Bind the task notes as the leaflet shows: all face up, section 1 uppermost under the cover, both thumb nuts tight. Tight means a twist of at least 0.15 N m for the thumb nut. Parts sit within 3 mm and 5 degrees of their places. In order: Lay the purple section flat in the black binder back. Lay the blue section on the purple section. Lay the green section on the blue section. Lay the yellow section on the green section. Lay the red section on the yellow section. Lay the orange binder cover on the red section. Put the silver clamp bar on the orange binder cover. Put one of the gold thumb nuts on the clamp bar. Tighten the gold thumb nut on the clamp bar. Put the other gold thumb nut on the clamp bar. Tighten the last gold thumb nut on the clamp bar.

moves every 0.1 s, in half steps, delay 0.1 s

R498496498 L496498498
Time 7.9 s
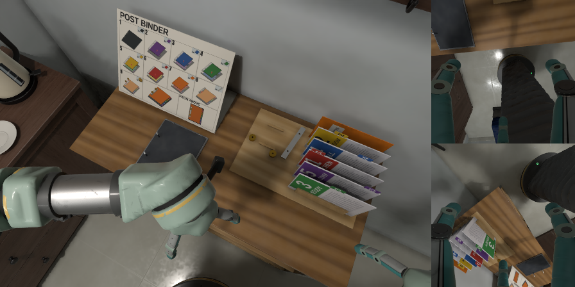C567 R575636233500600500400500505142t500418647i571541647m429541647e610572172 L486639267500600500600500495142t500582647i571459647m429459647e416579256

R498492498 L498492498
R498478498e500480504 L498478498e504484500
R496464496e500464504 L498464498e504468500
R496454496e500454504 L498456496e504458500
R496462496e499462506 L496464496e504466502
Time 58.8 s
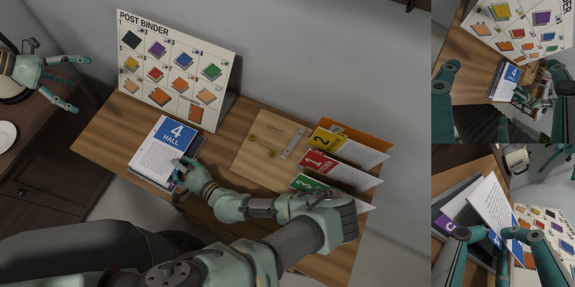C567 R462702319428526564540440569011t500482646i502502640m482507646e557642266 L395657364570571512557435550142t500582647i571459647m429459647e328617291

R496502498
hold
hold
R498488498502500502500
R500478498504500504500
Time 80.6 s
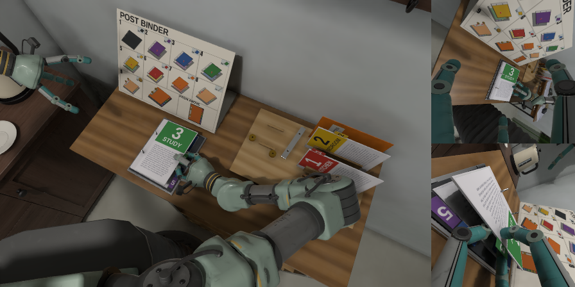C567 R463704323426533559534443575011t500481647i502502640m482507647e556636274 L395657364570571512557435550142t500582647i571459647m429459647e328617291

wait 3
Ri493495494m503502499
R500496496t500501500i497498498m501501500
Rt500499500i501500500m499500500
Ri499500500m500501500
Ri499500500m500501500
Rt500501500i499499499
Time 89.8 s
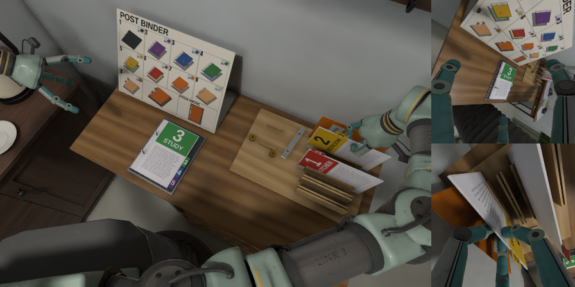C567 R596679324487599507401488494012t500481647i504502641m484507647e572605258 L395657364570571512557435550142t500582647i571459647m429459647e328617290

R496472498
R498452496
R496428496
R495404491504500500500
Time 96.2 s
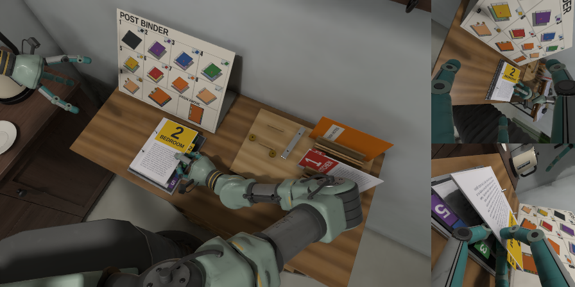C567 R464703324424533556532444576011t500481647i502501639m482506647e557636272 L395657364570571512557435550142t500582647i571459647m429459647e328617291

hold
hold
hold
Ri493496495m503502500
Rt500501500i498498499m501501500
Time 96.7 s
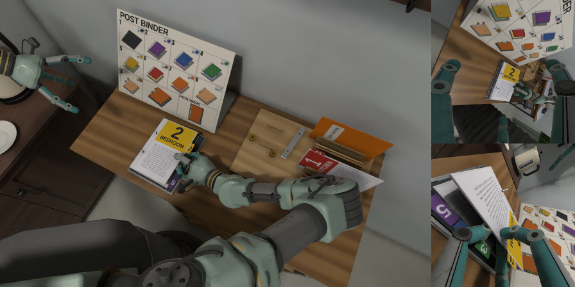C567 R464703324425534556531444577011t500481647i502501639m482506647e557635272 L395657364570571512557435550142t500582647i571459647m429459647e328617291

Rt500499500i501500500m499500500
hold
Ri499500499m500501500
R500496496
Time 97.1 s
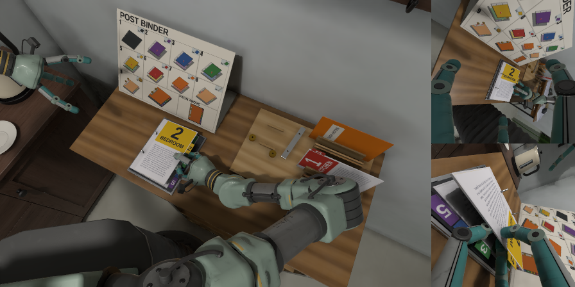C567 R464703324425534556531444577013t500480648i504502640m481506647e557635272 L395657364570571512557435550142t500582647i571459647m429459647e328617291

R503496494t500501500
R507494493
R513490487i498499499
R520486482m501501500
R525484476
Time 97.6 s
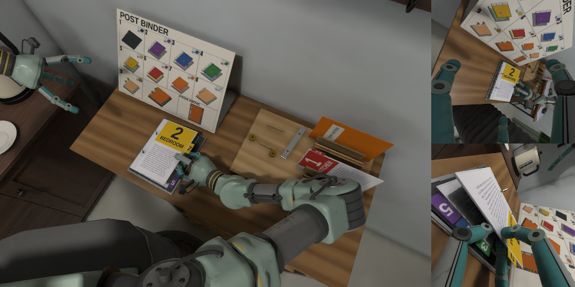C567 R465703323425534556531444576014t500480648i504502640m481506647e558635272 L394657364570571512557435550142t500582647i571459647m429459647e328617291

R533484473500498500500
R554488463510492497500t500502499i498498498m501500499
R581492452521486494500t500501499i500500499
R606494443529478489500i503502502m501499500
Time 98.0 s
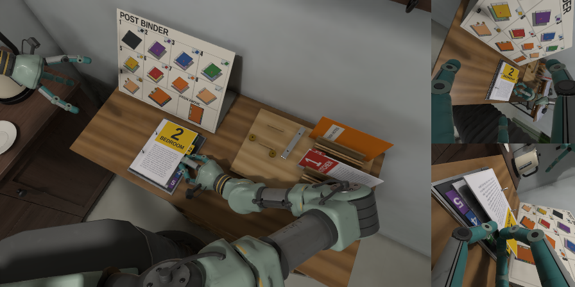C567 R472701319424534555530442576011t500481647i502501639m482507647e561631268 L395657364570571512557435550142t500582647i571459647m429459647e328617291

R621490436531472487500i508505505m502501500
R629482439530466481500t500501500i510506506
R628472445527464477500i509505505
R625464455523462472500m501501500
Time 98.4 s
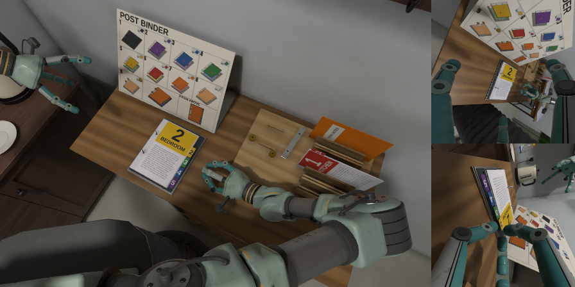C567 R488699311420531551517430569015t500481647i508505643m483508647e568622260 L395657364570571512557435550142t500582647i571459647m429459647e328617291

R620456462521464468500i503502502m501501500
R616450470518464466500
R611446477514466463500i501501501
R606444485512466461500i501501501
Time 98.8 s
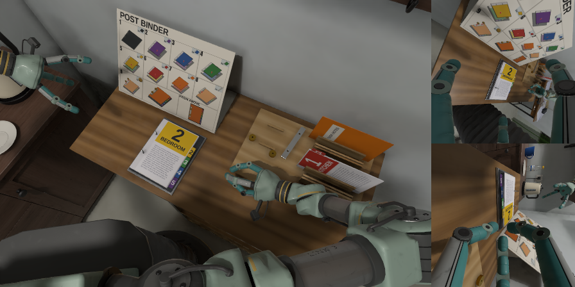C567 R510693305416539538489420560019t500482647i514508646m484509647e573609252 L395657364570571512557435550142t500582647i571459647m429459647e328617291

R602442490510466461500
R599442494508468459500
R595442498506470458500
R592442501504470456500e504468464
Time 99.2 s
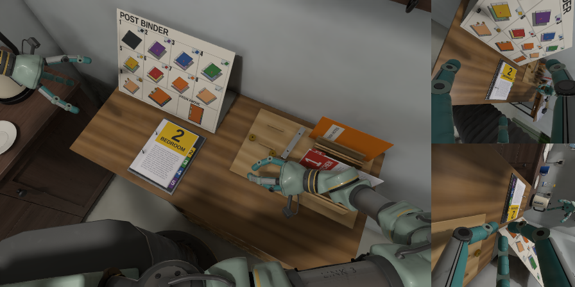C567 R524685303419553527466422552019t500482647i515509647m485509647e575599242 L395657364570571512557435550142t500582647i571459647m429459647e328617291

R590442503504470456500e501474470
R590442505505470454500e500480476
R590444507505472454500
R588446509505472454500
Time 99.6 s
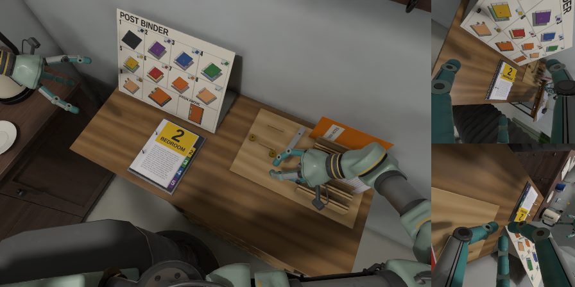C567 R541676304432572516438432540019t500482647i515509647m485509647e576594237 L395657364570571512557435550142t500582647i571459647m429459647e328617291

R588450509503472456500
R588454509504472456500
R588458507504472456500
R590462507504472456500
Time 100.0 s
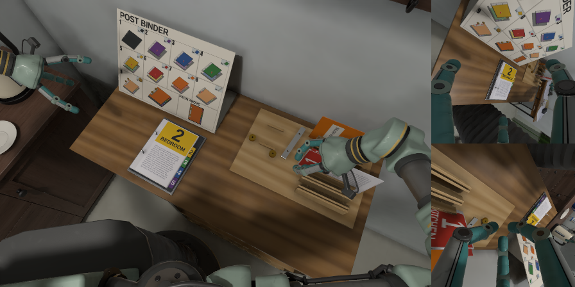C567 R555669306449585509419449528019t500482647i515509647m485509647e576592235 L395657364570571512557435550142t500582647i571459647m429459647e328617291

R592466505506470456500
R596474504506470458500
R600482502508468459500
R607494499508468461500
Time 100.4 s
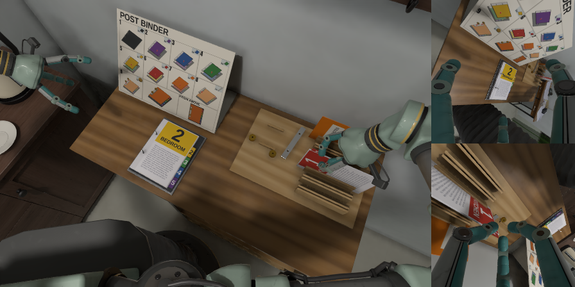C567 R571665307469595506406468512019t500482647i515509647m485509647e575590236 L395657364570571512557435550142t500582647i571459647m429459647e328617291

R605500495510468463500
R579504494507476473500
R545500495
hold
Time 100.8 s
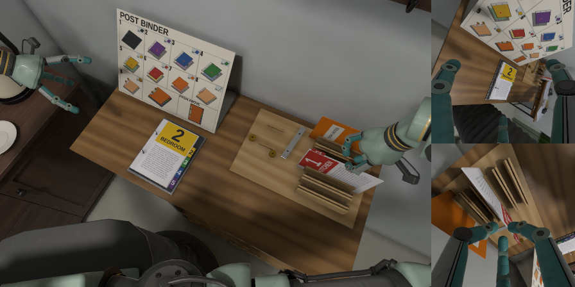C567 R586665307485599507401485496019t500482647i515509647m485509647e575590237 L395657364569571512557435550142t500582647i571459647m429459647e328617291

hold
hold
hold
R500524498
R500550498
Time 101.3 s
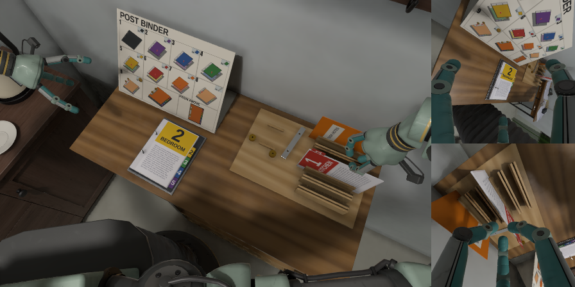C567 R588665308487599507401487494019t500482647i515509647m485509647e575590237 L395657364570571512557435550142t500582647i571459647m429459647e328617291

R500572498
R498574496
R497558492
R493538485
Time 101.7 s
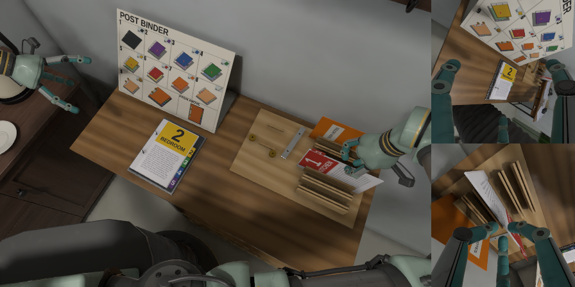C567 R588674308487599507401487494019t500482647i515509647m485509647e575592240 L395657364569571512557435550142t500582647i571459647m429459647e328617291

R493516485
R493504489
hold
hold
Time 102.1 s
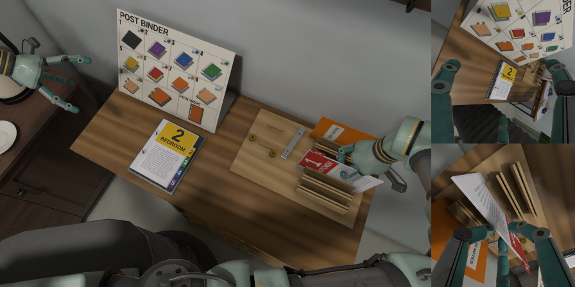C567 R588680306487599507401487495019t500482647i515509647m485509647e575593240 L395657364570571512557435550142t500582647i571459647m429459647e328617291

hold
Ri488492494
Ri486492493
Ri487492492
Ri487493491
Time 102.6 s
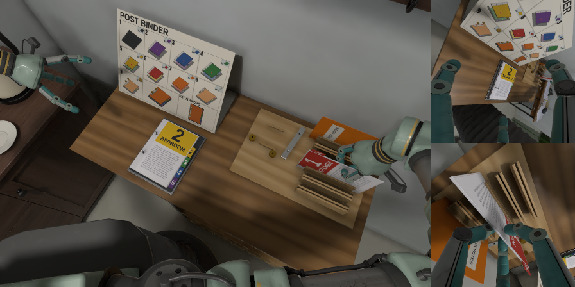C567 R587680306487599507401487495013t500482647i507504643m484509647e575593240 L395657364570571512557435550142t500582647i571459647m429459647e328617291

Ri487493491
Rt500501499m501501500
Rt500502499i489494492m502501500
hold
hold
Ri487493490
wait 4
Rt500503499i488493490
hold
hold
hold
R498492496
R498490496
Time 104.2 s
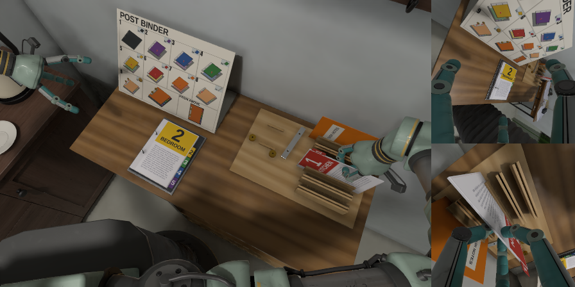C567 R587680306487599507401487494012t500481647i504502641m483507647e575593240 L395657364570571512557435550142t500582647i571459647m429459647e328617291

R498482498
R498474498
R498454498e501500490
R496432496
